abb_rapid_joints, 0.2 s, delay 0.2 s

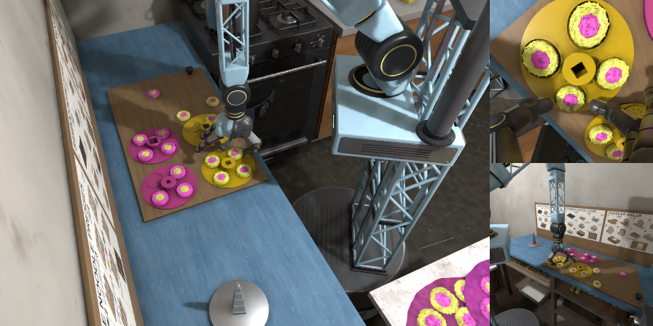R joints -18 41 -7 139 -6 -2 22, 467 63 34, 4 -7 -100, 100 -6 4, 55, tips 0 -40 162, 30 120 161, 0 39 166, -30 119 162. Torso joints 584. Base. Camera 294 915 947, 11 -66 -75, -99 -15 -1
MoveAbsJ [-17.8,41.4,-6.6,138.9,-5.8,-1.6,22.2], vmax, fine, tool0;
g_MoveTo 55.4;
Set_thumb [0.0,-39.8,162.3];
Set_index [30.3,119.6,160.9];
Set_middle [0.0,38.8,165.9];
Set_ring [-30.3,119.3,161.5];
Set_torso [584.4];
Set_base [0.0,0.0,0.0];

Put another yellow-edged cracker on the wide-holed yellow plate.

MoveAbsJ [-8.3,37.9,-5.1,137.2,-8.3,3.2,19.0], vmax, fine, tool0;
g_MoveTo 55.6;
Set_thumb [0.0,-40.6,163.7];
Set_index [30.3,123.9,157.5];
Set_middle [0.0,38.7,166.0];
Set_ring [-30.3,124.3,156.9];
